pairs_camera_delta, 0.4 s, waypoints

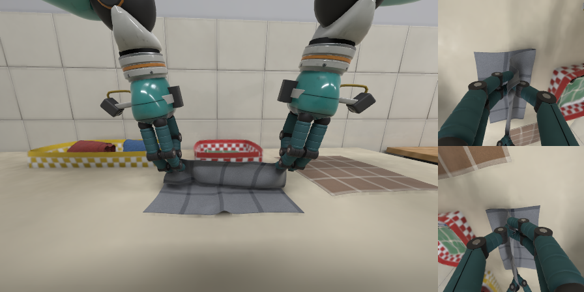R 123 29 269, -13 90 41, -9 40 -91, 0, tips 0 -3 145, 12 2 147, -12 4 147. L -84 33 279, 14 90 41, 4 -42 91, 0, tips 0 5 146, 12 -4 148, -12 -3 148. Base. Head -3 12. Camera 933, 0 -98 -21

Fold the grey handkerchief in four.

R: position x=-1 y=+17 z=-7 rotation rx=+1.3 ry=+0.0 rz=+0.0 grip=+1 thumb thumb_x=+0 thumb_y=+11 thumb_z=-6 index index_x=+0 index_y=-10 index_z=-5 middle middle_x=+0 middle_y=-10 middle_z=-4 | L: position x=-1 y=+16 z=-7 rotation rx=+1.0 ry=+0.0 rz=+0.0 thumb thumb_x=+0 thumb_y=-14 thumb_z=-7 index index_x=+0 index_y=+13 index_z=-7 middle middle_x=+0 middle_y=+12 middle_z=-6 | base forward=+0 left=+0 turn_left=+0.0
